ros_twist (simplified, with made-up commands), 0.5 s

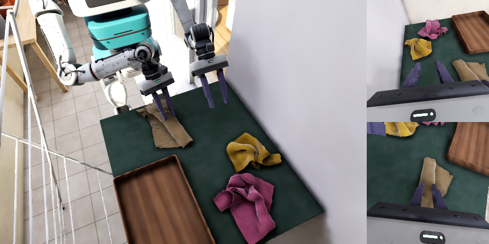R 515 54 61, 51 8 -86, 22 -98 3, 27. L 591 236 135, 71 0 -71, 0 -100 1, 50. Base. Camera 1050 -75 784, -54 19 -82, 38 92 -3

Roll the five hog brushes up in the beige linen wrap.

right_twist: {linear: {x: 0.001, y: 0.008, z: -0.015}, angular: {x: -0.15, y: 0.57, z: -0.06}}
right_gripper: {position: 0.086}
left_twist: {linear: {x: 0.000, y: 0.000, z: 0.000}, angular: {x: 0.00, y: 0.00, z: 0.00}}
left_gripper: {position: 0.050}
cmd_vel: {linear: {x: 0.000, y: 0.000}, angular: {z: 0.000}}
